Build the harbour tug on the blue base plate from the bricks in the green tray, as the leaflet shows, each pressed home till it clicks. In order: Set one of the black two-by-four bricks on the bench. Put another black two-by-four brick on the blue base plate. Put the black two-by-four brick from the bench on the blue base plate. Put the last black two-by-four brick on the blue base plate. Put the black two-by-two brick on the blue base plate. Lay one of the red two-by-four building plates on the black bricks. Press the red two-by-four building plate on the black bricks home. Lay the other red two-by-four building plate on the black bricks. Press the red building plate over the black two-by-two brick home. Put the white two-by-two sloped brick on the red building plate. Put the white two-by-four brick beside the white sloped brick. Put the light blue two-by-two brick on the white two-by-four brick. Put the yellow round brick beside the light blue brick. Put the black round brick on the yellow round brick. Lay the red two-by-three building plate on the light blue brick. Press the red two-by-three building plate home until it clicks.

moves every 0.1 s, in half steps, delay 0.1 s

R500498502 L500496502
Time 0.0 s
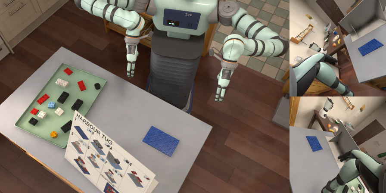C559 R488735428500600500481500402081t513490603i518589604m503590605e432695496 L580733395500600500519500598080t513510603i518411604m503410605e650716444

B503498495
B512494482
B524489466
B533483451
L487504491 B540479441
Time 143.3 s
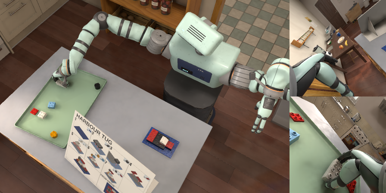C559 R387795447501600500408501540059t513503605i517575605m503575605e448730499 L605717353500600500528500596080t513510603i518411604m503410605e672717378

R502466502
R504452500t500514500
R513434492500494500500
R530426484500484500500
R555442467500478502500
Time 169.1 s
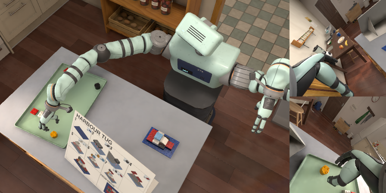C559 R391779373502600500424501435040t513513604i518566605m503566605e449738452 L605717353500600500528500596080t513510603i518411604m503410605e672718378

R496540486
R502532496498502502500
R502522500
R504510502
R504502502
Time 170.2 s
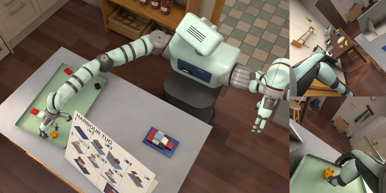C559 R389788370500600500423500437040t513513604i518566605m503566605e453745443 L605717353500600500528500596080t513510603i518411604m503410605e672718378

hold
hold
R505508505
R505518505
R503522506500502500500
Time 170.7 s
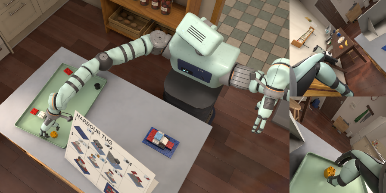C559 R390790370500600500423500437040t513513604i518566605m503566605e452745445 L605717353500600500528500596080t513510603i518411604m503410605e672718378

R504522504
R504518504
R502510504
R502502504
hold
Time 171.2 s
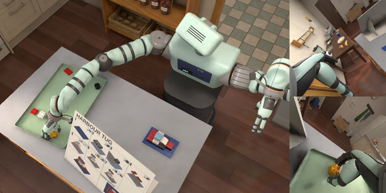C559 R390795370500600500422500437040t513513604i518566605m503566605e451747445 L605717353500600500528500596080t513510603i518411604m503410605e672718378

hold
Rt500503500i500497500m500497500
Rt500505500i500495500m500495500
Rt500505500
Rt500504500i500495500m500495500
Rt500504500i500495500m500495500
Rm500495500
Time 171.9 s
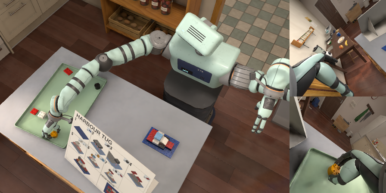C559 R390795370500600500422500437030t513518604i518560605m503560605e451747445 L605717353500600500528500596080t513510603i518411604m503410605e672718378

Rt500499500i499500500m500495500
Rt500504499i500498499m500500499
Rt501510498i500495499m500499499
Rt501513497i500493498
Rm500497499
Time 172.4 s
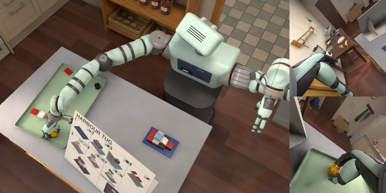C559 R390795370500600500422500437027t513519604i518558605m503558605e451747445 L605717353500600500528500596080t513510603i518411604m503410605e672718378

R502488504i499492498m500496499
R502478504
R504462504t500510498
R504448504
R507428507
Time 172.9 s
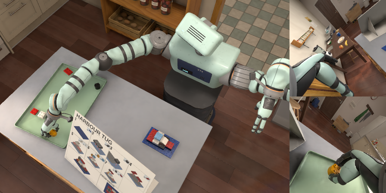C559 R390789370500600500422500437026t513520604i517558605m503558605e451745445 L605717353500600500528500596080t513510603i518411604m503410605e672718378

R516414516500498500500e496454515
R537428538e480446569
R560454562500496500500
R578478567t501513497i500492498m501496499
R592492562500496498500
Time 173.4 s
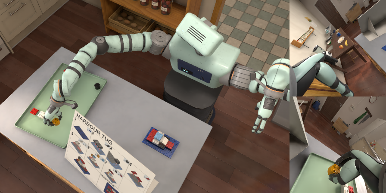C559 R399773379499600500423499436026t513519604i517558605m503558605e447733460 L605717353500600500528500596080t513510603i518411604m503410605e672718378

R601498551502496498500
R604498542
R603498538502496498500
R605500538
R606498532502496496500
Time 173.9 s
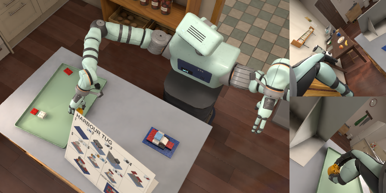C559 R426773392498600499425498433026t513520604i518558605m504558605e446728482 L605717353500600500528500596080t513510603i518411604m503410605e672718377

R607498524
R609500503502498498500e504482483
R609500483502496498500
R605498468502496498500
R602498460502496498500
